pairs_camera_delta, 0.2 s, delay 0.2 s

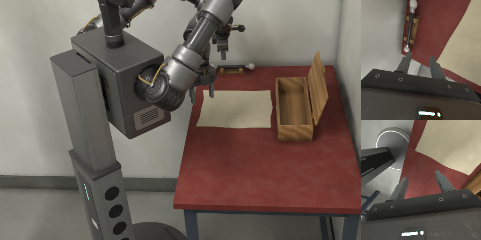R 86 -87 1956, 9 82 56, 88 -32 34, 70. L 192 -300 2235, 11 52 85, -3 85 -52, 46. Base. Camera 1190, -9 -83 -56

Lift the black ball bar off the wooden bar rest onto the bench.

R: position x=+0 y=+0 z=+1 | L: position x=+31 y=+8 z=+88 rotation rx=+0.0 ry=+1.0 rz=+0.7 | base forward=+0 left=+0 turn_left=+0.0
